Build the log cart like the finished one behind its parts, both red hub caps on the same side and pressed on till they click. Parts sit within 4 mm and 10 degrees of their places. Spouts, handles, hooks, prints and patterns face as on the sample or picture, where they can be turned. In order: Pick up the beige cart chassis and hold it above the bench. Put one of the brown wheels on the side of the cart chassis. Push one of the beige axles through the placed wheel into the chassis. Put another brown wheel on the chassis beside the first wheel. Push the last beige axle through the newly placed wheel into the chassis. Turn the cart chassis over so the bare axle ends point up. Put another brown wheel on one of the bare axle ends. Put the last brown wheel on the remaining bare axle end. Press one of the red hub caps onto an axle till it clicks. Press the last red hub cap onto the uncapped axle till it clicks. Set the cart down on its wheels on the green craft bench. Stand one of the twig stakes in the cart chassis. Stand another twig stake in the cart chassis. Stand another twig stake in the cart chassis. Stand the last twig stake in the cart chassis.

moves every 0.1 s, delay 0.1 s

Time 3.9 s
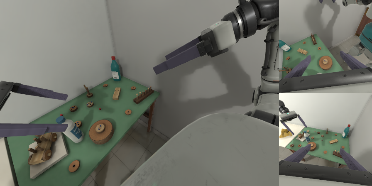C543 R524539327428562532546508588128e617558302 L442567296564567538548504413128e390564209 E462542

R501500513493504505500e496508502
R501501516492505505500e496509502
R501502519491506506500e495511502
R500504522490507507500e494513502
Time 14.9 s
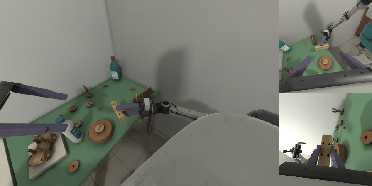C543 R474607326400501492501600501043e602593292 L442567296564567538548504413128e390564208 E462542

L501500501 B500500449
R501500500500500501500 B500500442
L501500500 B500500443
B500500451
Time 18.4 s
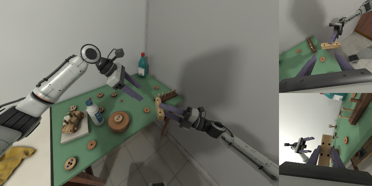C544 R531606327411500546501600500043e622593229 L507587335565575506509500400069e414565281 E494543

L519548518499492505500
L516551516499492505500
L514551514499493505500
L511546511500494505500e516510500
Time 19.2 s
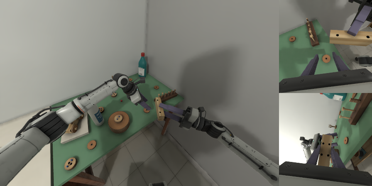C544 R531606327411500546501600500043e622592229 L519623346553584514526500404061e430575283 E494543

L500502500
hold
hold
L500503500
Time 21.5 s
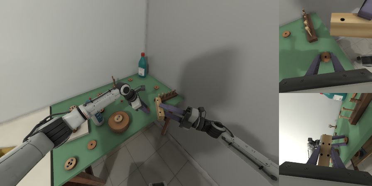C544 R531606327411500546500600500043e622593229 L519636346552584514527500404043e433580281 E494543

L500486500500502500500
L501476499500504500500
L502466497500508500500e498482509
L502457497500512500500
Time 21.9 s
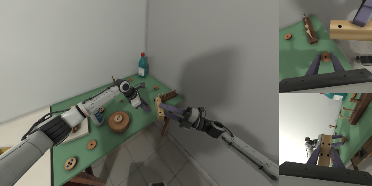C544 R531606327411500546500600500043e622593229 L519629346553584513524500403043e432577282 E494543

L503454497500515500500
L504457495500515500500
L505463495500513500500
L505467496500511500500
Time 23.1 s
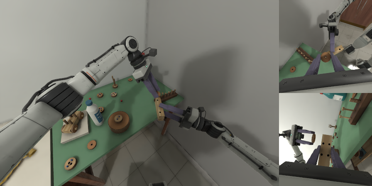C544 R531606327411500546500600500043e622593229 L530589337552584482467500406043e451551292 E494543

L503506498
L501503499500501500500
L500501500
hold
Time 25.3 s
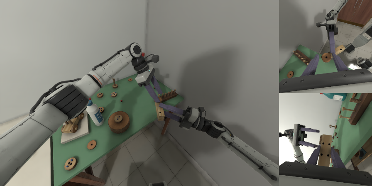C544 R531606327411500546500600500043e622593229 L532594337552583481465501407058e453553291 E494543

L506489518500488498500
L507497522500485497500
L508503525500482497488
L508507527500481497500
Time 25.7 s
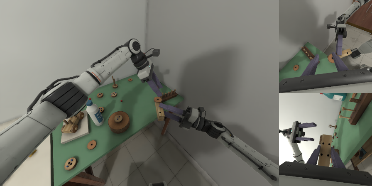C544 R531607327411500546500600500043e622593229 L535591345557582492484501401058e453551291 E494543

L508510526500481497473
L507512525500481497500
L507514524501481497480
L506516523501481497500
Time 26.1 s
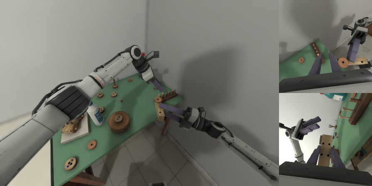C544 R531607327411500546500600500043e622593229 L538596357560579509513501401030e454554291 E494543

L505516521500482498500
L504517517500485498500
L503516513501488498500
L501512508501492499500
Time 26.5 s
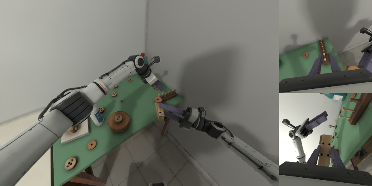C544 R531607327411500546500600500043e622593229 L540603365559577524538500407030e455558290 E494543

L501507504500496499500
L501504501e498498501
L500501500500499500500e498499501
Le499500500
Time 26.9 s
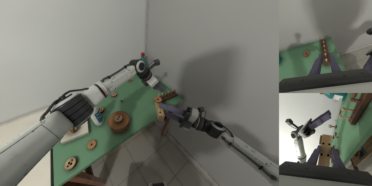C544 R531606327411500546500600500043e622592229 L541606367558577527543500410030e455560289 E494543

hold
hold
L500504500
L500508500
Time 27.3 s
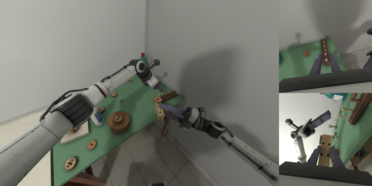C544 R531607327411500546500600500043e622593229 L541606367558577528543500410030e455560289 E494543

L500514500
L500519500
L500519500
L500516500
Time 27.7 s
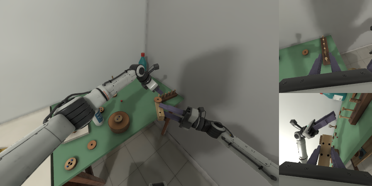C544 R531607327411500546500600500043e622593229 L541613367558577528543500410030e456563288 E494543

L500511500
L500507500
hold
hold
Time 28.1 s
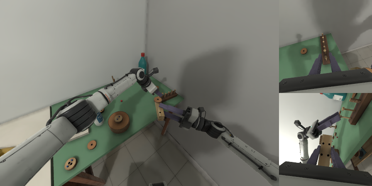C544 R531607327411500546500600500043e622593229 L541617367558577528543500410030e457565287 E494543

hold
L500500500500500500470
hold
hold
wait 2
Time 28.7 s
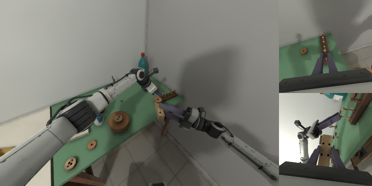C544 R531607327411500546500600500043e622593229 L541617367558577528543500410012e457565287 E494543

hold
L500498500
L500495500
L500491500
L500485500
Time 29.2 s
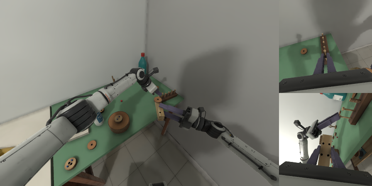C544 R531607327411500546500600500043e622593229 L541616367558577528543500410011e457565287 E494543

L499479499500501500500
L499473497500502500500
L498468493500503500500
L497464489500505500500e486485506
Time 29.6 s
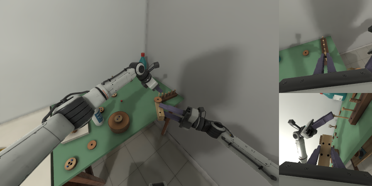C544 R531607327411500546500600500043e622593229 L541608366558576527542500409011e455562289 E494543

L496461483500507500500
L494459478500509500500
L493461475499509500500
L492466473499508500500
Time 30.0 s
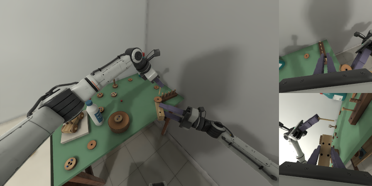C544 R531606327411500546500600500043e622593229 L539590359561576522533501406011e448556291 E494543

L492472474500507500500
L493478475500507500500
L493484476499506500500
L493490477499506499500
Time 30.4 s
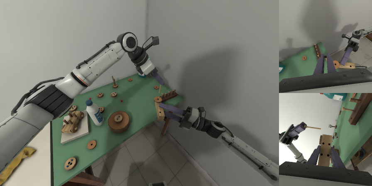C544 R532606327411500546500600500043e622593229 L535577348563577515522501403011e440553291 E494543

L494496479500505499500
L495500483500504500500e488502498
L497503488499503500500
L498504493
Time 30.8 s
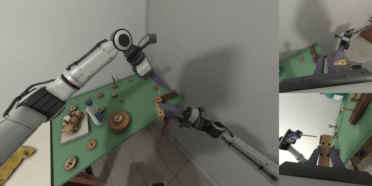C544 R532606327411500546500600500043e622593229 L532575339564576511515501401011e435555290 E494543

L499504497500501500500
hold
hold
hold
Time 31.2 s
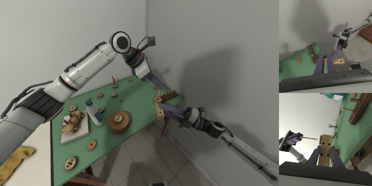C544 R531607327411500546500600500043e622593229 L532576337564576509514500401011e433556290 E494543

L500501500
L500503500
L500505500
L499505500
L499505500
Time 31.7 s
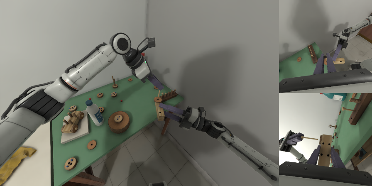C544 R531607327411500546500600500043e622593229 L532577337564576509514500401011e433556290 E494543

L500505500
L500505500
L500505500
L500505500
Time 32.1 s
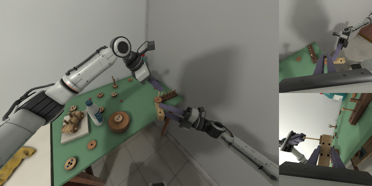C544 R531607327411500546500600500043e622593229 L532580337564576509514500401011e433558289 E494543

L500505500
L500505500
L500505500
L500505500
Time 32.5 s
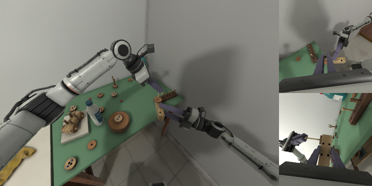C544 R531607327411500546500600500043e622593229 L532582337564576509514500401011e432559289 E494543

L500504500
L500503500
hold
hold
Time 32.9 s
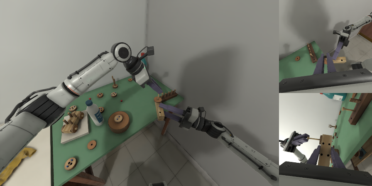C544 R531607327411500546500600500043e622593229 L532584337564576509514500401011e432560289 E494543

hold
L500505500
L500510500
L500517500
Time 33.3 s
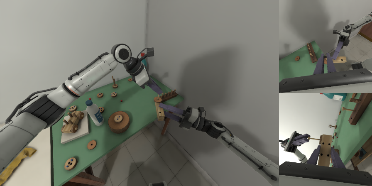C544 R531607327411500546500600500043e622593229 L532585337564576509514500401011e432561289 E494543

L501522500
L501522500
L500518500
L499512500
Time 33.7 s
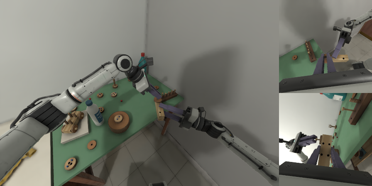C544 R531607327411500546500600500043e622593229 L532594337564576509514500401011e432565287 E494543

L500507500
L500503500
hold
hold
hold
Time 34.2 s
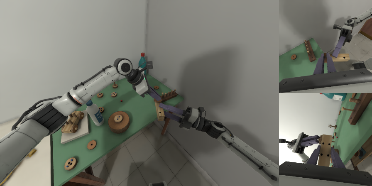C544 R531607327411501546501600500043e622592229 L532597337564576509514500401011e432568286 E494543

L500500500500500501516
hold
hold
hold
hold
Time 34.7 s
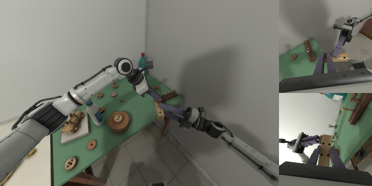C544 R531607327411500546501600500043e622593229 L532597337564576509514500401019e432567286 E494543

hold
L500498500
L500494500
L499489499501502500500
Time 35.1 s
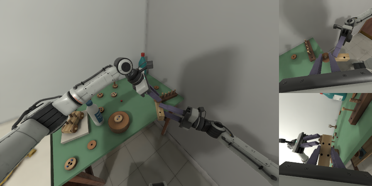C544 R531606327411500546500600500043e622593229 L532596337564577509514500401027e432567286 E494543

L497486498503504501500
L493487496506507503500
L489489494509510505500
L486492493510513506500
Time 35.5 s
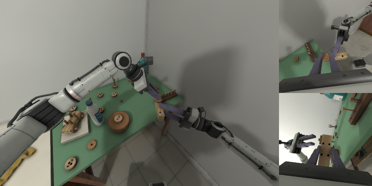C544 R531607327411500546500600500043e622593229 L530591336562578509505508400027e431564287 E494543

L484495492511515506500e487491500
L483497491511515506500e485491499
L483498491511515506500
L483499491511516506500
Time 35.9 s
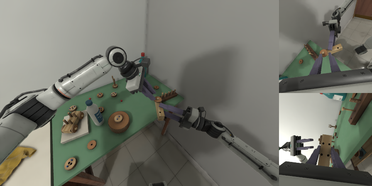C544 R532606327411500546500600500043e622593229 L522589332557582510482524405027e426560287 E494543

L483499491510516507500
L482499491510515507504
L482500491510516506500
L483501491509516506507
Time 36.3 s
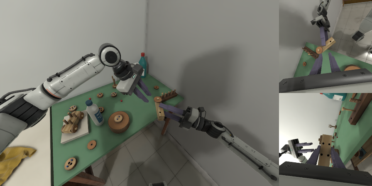C544 R531606327411500546500600500043e622593229 L514588328551585511457536417027e420558286 E494543

L483501490509516507500
L483501490509517507503
L482501491508517507500
L482501491508516507503
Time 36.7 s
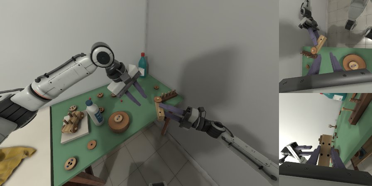C544 R531606327411500546500600500043e622593229 L507589324545589511434541437037e415557285 E494543

L482501491508516507500
L482501491508517506503
L482502490507518506500
L482503490507517507503
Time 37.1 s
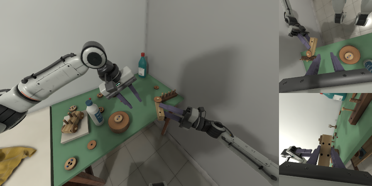C544 R531606327411500546500600500043e622593229 L499589320539591512417541462043e410555282 E494543

L483502491507517507500
L482502491507517507500
L482503491506518507500
L483504491506518507506
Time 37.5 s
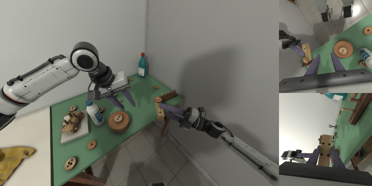C544 R531606327411500546500600500043e622593229 L491590316533594512407534490046e405554280 E494543

L483504490505518507500
L482503490505518507500
L482503491505517507500e488493493
L483504491505518507506
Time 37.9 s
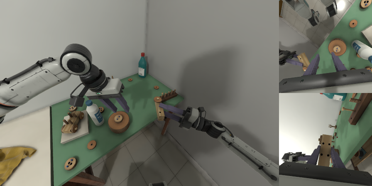C544 R531606327411500546500600500043e622593229 L483592311526596512405523519052e400553277 E494543

L483505491504518507500
L482505491504518507500
L482505491504518507500
L483506491503518507503
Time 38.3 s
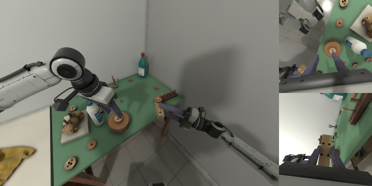C544 R531606327411500546500600500043e622593229 L475594307519597513412511546058e396551274 E494543

L483506491503518507500
L483506491503518507500
L483507491502519507500
L483508491502519507500
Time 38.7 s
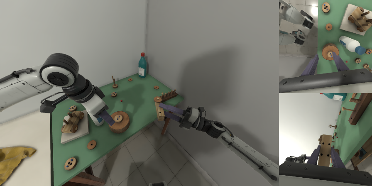C544 R532606327411500546500600500043e622593229 L468597304513598513428500569061e391550270 E494543

L484508491502518507500
L484508492501518507500
L484509492501518507500
L484509491501519507500
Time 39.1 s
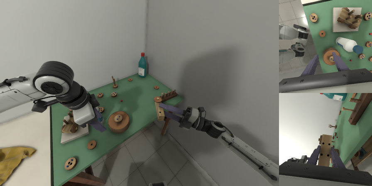C544 R531606327411500546500600500043e622593229 L460600300506599513451492587061e388551266 E494543

L484509492501519508500
L485510493500518508500
L486511492500518507500
L486512493500519507500
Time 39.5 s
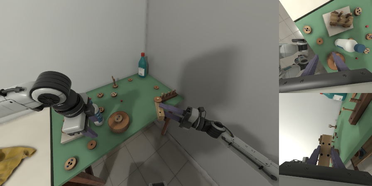C544 R531606327411500546500600500043e622593229 L453605296498599513479487597061e385551263 E494543

L487513493499519507500
L488513493499518507500
L488514493498518507500
L488514495498518507500
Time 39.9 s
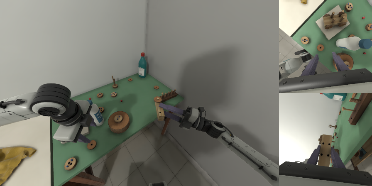C544 R531606327411500546500600500043e622593229 L448611293492599514509487599061e383552260 E494543

L490515496498518507500
L491516495498519507500
L492516496498519507500e501501500
L494516497497517506500e501502501
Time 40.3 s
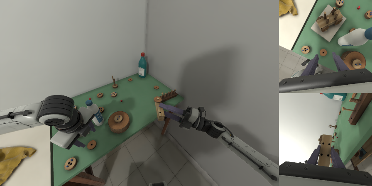C544 R531606327411500546500600500043e622593229 L443618291485598514538493592061e382554258 E494543

L496516498497514505500e502503502
L497514498498510504500
L498510499499506503500
L499506500
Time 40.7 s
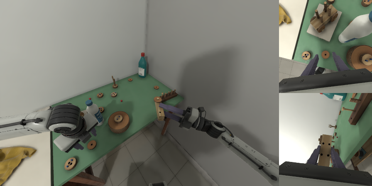C544 R531606327411500546501600500043e622593229 L441624290480597513556500583061e383555259 E494543

hold
L500501500
hold
hold
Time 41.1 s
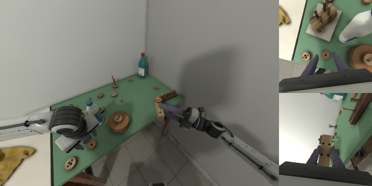C544 R531606327411500546500600500043e622593229 L441625290480597513556500583061e383555259 E494543

L500503499
L500507499
L500514500500501500500
L500519500
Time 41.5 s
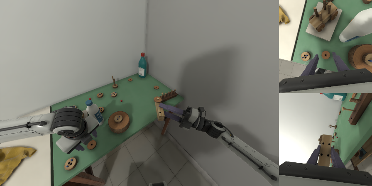C544 R531606327411500546500600500043e622593229 L441628290480597513556500583061e383556259 E494543

L500519500
L500516500
L500511500
L500506500
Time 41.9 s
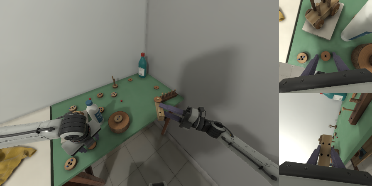C544 R531606327411500546500600500043e622593229 L441635290480597513557501582061e384560258 E494543

L500503500
hold
hold
hold
L500499500501500500460
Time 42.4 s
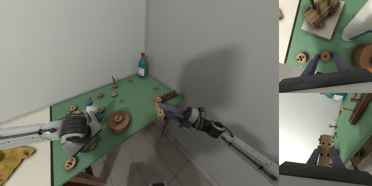C544 R531606327411500546500600500043e622593229 L441637290480597513557500582061e384560258 E494543

L500499500500500500460
L500500499500500500460
L500500500500500500460
L500500500500500500490
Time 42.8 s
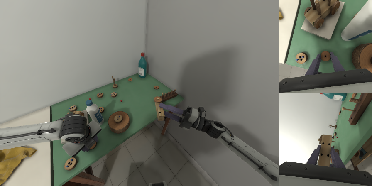C544 R531606327411500546500600500043e622593229 L441636290480597514557500582043e384560258 E494543

L500500500500500500490
L500499500500500500490
L500495500
L502489501500501500500
L506482502500503500500
